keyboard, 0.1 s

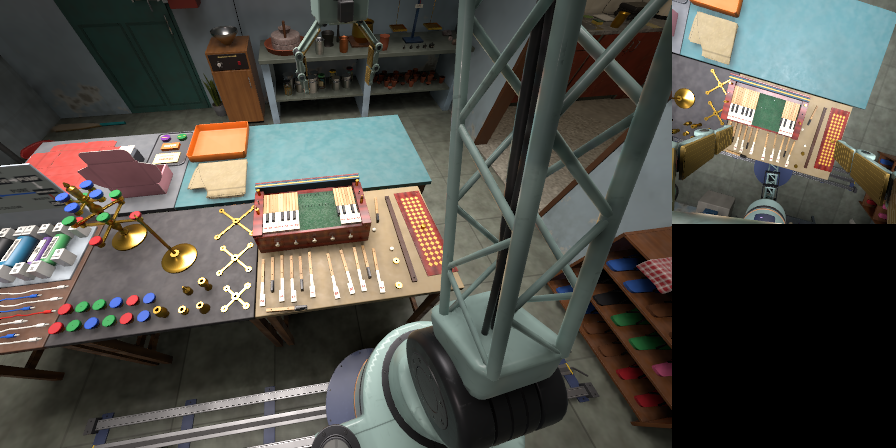R 6 355 750, 0 100 0, 96 0 28, 176. Base. Camera 1000, 0 81 59, 100 0 0

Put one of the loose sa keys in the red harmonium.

B 2 16 2.2
